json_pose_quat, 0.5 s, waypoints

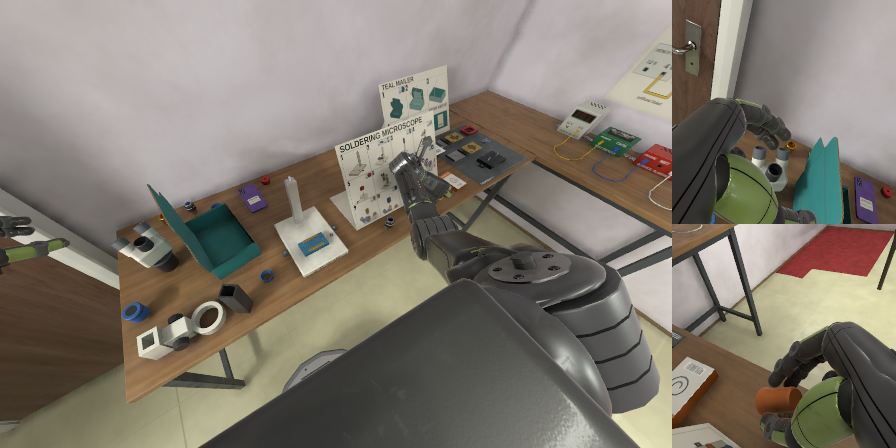R 428 -664 81, 21 -64 -74, -95 -31 0, 26, tips 15 24 124, 24 62 125, 6 67 125, -10 40 66, -21 39 59. L 470 263 387, 52 -64 -57, -78 -63 0, 68, tips 15 -5 125, 24 -88 126, 6 -88 125, -10 -40 65, -21 -39 59. Base. Head -29 53. Camera 87 -36 664, 53 -30 -80, -49 -87 0
{"right": {"position": [0.428, -0.664, 0.081], "rotation": [0.211, 0.754, -0.549, 0.293], "gripper": 0.026, "thumb": [0.015, 0.024, 0.124], "index": [0.024, 0.062, 0.125], "middle": [0.006, 0.067, 0.125], "ring": [-0.010, 0.040, 0.066], "little": [-0.021, 0.039, 0.059]}, "left": {"position": [0.470, 0.263, 0.387], "rotation": [0.198, 0.800, -0.382, 0.418], "gripper": 0.068, "thumb": [0.015, -0.005, 0.125], "index": [0.024, -0.088, 0.126], "middle": [0.006, -0.088, 0.125], "ring": [-0.010, -0.040, 0.065], "little": [-0.021, -0.039, 0.059]}, "base": [0.000, 0.000, 0.000], "head": [-0.510, 0.922]}

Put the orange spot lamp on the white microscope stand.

{"right": {"gripper": 0.005, "thumb": [0.015, 0.025, 0.124], "index": [0.024, 0.059, 0.126], "middle": [0.006, 0.058, 0.125], "ring": [-0.010, 0.041, 0.066], "little": [-0.021, 0.039, 0.060]}, "left": {"thumb": [0.015, -0.006, 0.125], "index": [0.024, -0.089, 0.125], "middle": [0.007, -0.089, 0.125]}}
